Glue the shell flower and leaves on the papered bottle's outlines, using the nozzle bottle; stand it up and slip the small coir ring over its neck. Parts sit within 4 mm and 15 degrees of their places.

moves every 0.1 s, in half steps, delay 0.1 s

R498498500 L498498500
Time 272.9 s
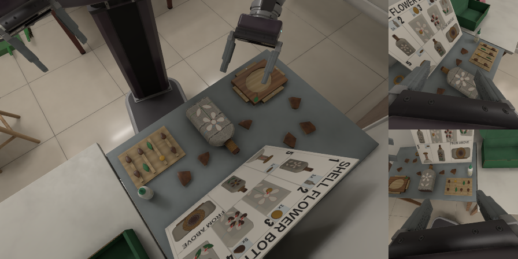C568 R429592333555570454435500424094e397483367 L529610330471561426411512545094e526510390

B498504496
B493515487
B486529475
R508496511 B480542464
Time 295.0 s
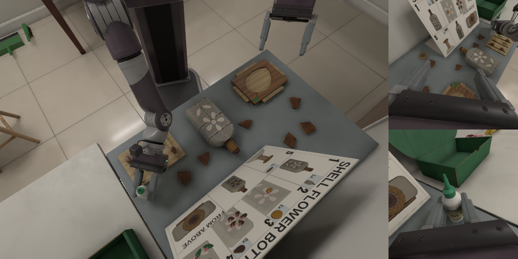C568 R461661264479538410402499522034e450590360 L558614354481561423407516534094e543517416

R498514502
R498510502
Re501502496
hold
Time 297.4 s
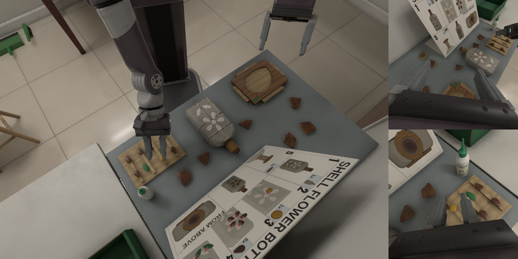C568 R470658294503576435400498493032e448557366 L558614354481560423407516535094e543517416

R503494518
R501496508506498499500
hold
hold
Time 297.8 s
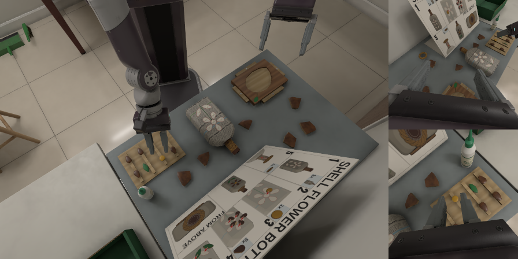C568 R471657298507582444401500487032e448552365 L558614354481561423407516534094e543517416

R499516492
R499532484
R501540480
R503540479
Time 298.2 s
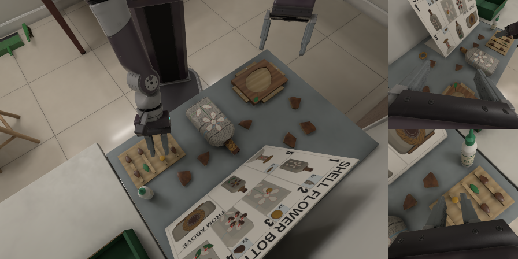C568 R472660296507583444401500487032e448555363 L558614354481561423407516534094e543517416

R500536486
R499528494
R498514498
R498504502500502500500
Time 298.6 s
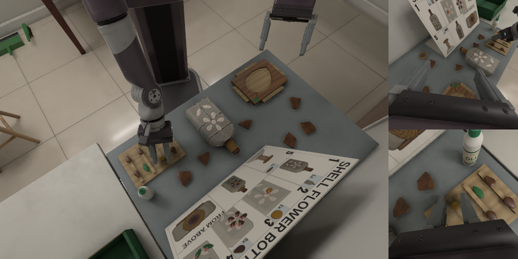C568 R472668293507583444401500487032e449563360 L558614354481561423407516534094e543517416

hold
hold
hold
R498498500500500500482
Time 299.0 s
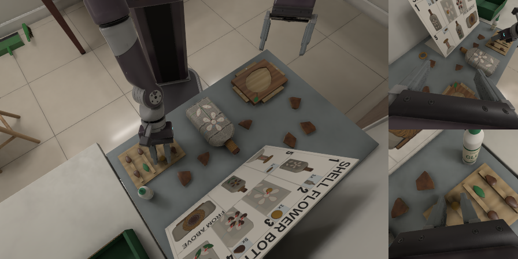C568 R472669293506583444401500488032e450563360 L558614354481561423407516534094e543517416

hold
hold
hold
R498488502
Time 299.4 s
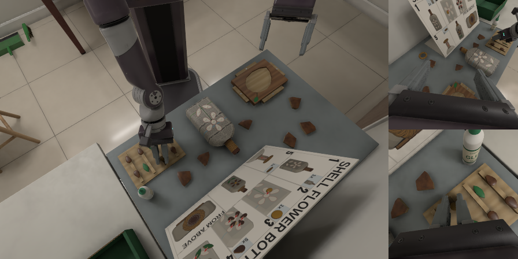C568 R472669293506583445401500488017e450563360 L558614354481561423407516534094e543517416

R498468502
R508448511498498500500
R522436525500494500500
R542440544500492500500
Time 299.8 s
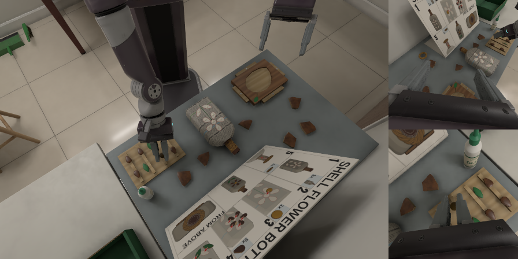C568 R473661294507582444401500487017e450558361 L558614354481561423407516535094e543517416

R561458561500488500500
R571478573502486500500
R576488578502484500500
R578488578500484500500
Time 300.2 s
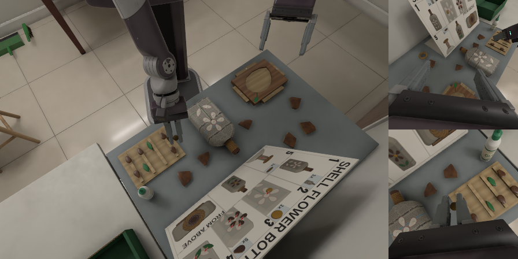C568 R486653307512583445402500479017e455549368 L558614354481561423407516534094e543517416

R578488580500484500500
R576488577502486498500
R571490573502486498500
R559490561502486500500
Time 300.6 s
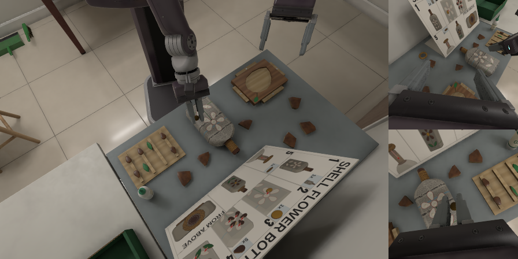C568 R503651323518583446405500469017e463546378 L558614354481561423407516534094e543517416

R542494544500490500500
R525496526
R511498514
R503496506502498500500
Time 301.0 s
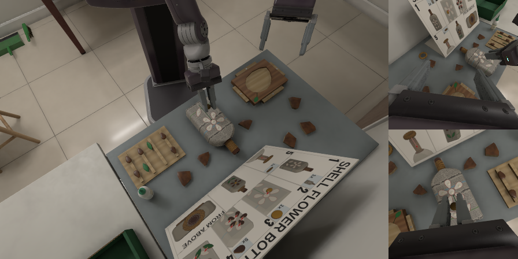C568 R511650331520582447407500463017e467545383 L558614354481561423407516534094e543517416

hold
hold
hold
R506508485
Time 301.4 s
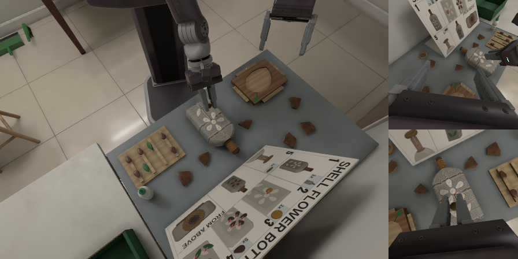C568 R511650331521583448407500462017e468544383 L558614354481561423407516534094e543517416

R513520469
R517530459
R519532456498500498500
R511532470
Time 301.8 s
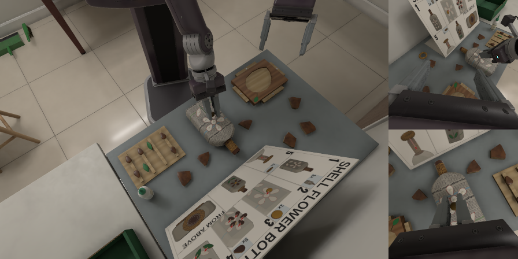C568 R514655324520583448407500463017e470549379 L558614354482561423407516534094e543517416

R502524489
R498512500
hold
R498500502
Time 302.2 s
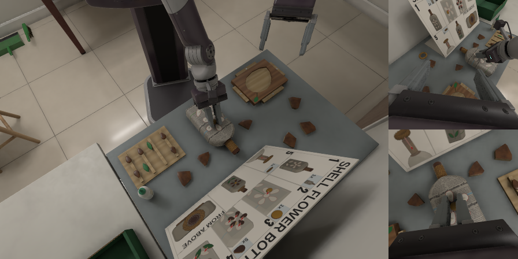C568 R515660321521583448407500463017e471555376 L558614354481561423407516534094e543517416

hold
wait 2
R498498502500500500510
R498498502500500500509
hold
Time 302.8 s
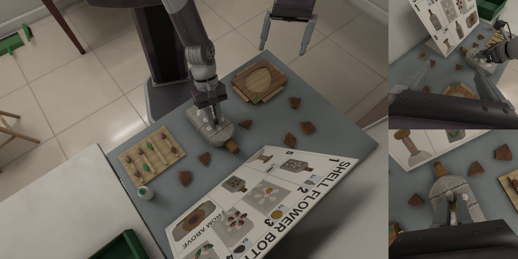C568 R515660322521583448407500463019e472555376 L558614354481561423407516534094e543517416

hold
R496488501
R496472501
R481464493500496500500
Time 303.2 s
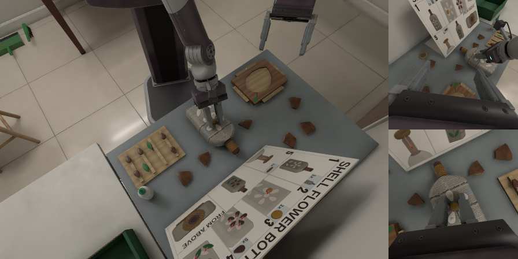C568 R515659322521583448407500463026e471554377 L558614354481561423407516534094e543517416

R456468481500488500500
R430484471500482500503
R417500465500478500500
R411510464500476500500
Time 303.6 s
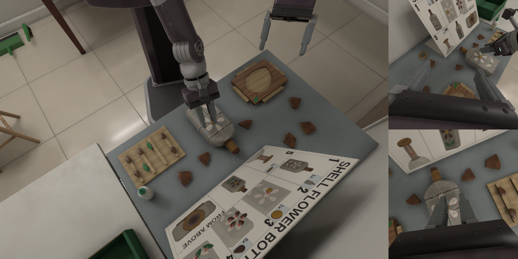C568 R507653318525583450410500456029e463549375 L558614354481560423407516535094e543517416

R411514464500476500500
R411514466500476502500
R416512470500478502500
R431508475498482500500e454520492
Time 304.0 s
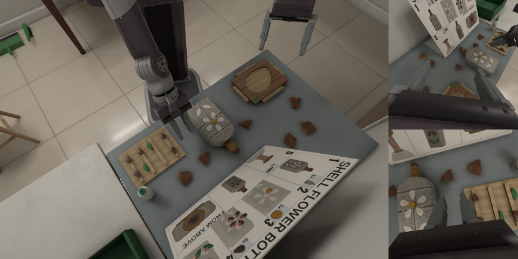C568 R489656310534583455420500440029e445558376 L558614354481561423407516535094e543517416

R452506480498488498500e473504482
R469504487498492500500
hold
hold
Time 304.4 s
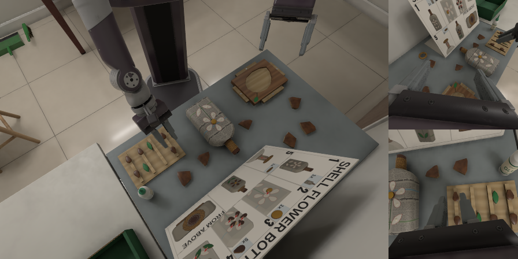C568 R479658306538583459427500432029e437561374 L558614354481561423407515534094e544517415

hold
hold
hold
R505512493500504500500
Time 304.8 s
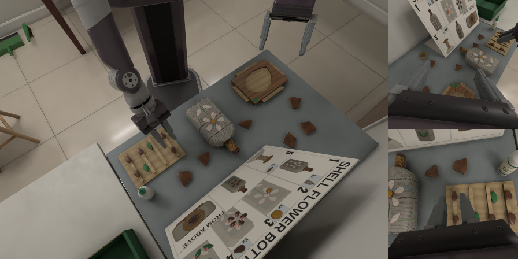C568 R478658306538583459427500432029e437561374 L558614354481561423407516534094e544516415

R510526488500508500500
R514536486500510500500
R516538485500510498500
R510532488500508498500
